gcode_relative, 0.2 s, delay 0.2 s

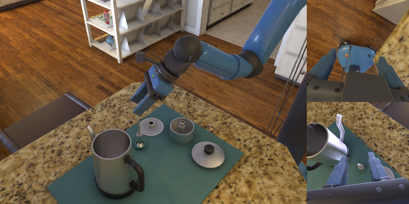R 581 -545 1116, 40 -50 -77, -78 -63 0, 46. L 528 62 981, 0 0 -100, 0 -100 0, 94. Base. Camera 1061 -222 1629, -66 -37 -66, -48 88 -1

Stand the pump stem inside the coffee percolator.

T1 G91 G1 X1.4 Y1.2 Z-22.9 A0.0 B0.0 C0.0 S21.6
